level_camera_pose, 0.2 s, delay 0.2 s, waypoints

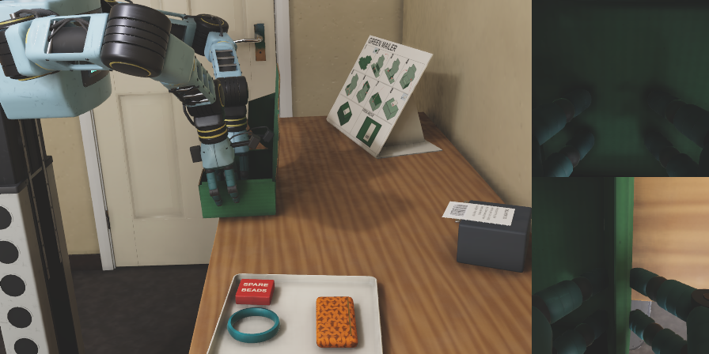R -104 484 1218, 13 99 9, 2 9 -100, 10, tips 19 -14 129, 19 12 128, -19 12 129, -19 -15 129. L -91 515 1376, 0 100 -1, 2 -1 -100, 41, tips 18 28 131, 19 -29 131, -19 -29 131, -19 28 131. Base. Camera 534, -2 34 94, 100 5 0
R474621554513599509502509400010t500500500i500500500m500500500r500500500 L477629594500600499502499400041t500500500i500500500m500500500r500500500 B500500500

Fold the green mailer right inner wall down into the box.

R475619554513599509502509400001t500524486i500471481m500469480r500534477 L477632595500600502502502400039t501500501i500502500r500492500
